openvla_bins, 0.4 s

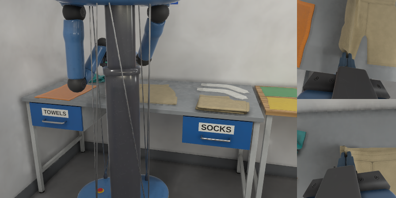R -137 -194 2176, 3 69 73, 100 2 -5, 7. L -246 -170 1778, 12 71 69, 96 8 -25, 6. Base. Camera 1319, 0 -96 -30

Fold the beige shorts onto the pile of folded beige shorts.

128 128 128 128 128 128 21 128 128 128 128 128 128 19 122 116 128
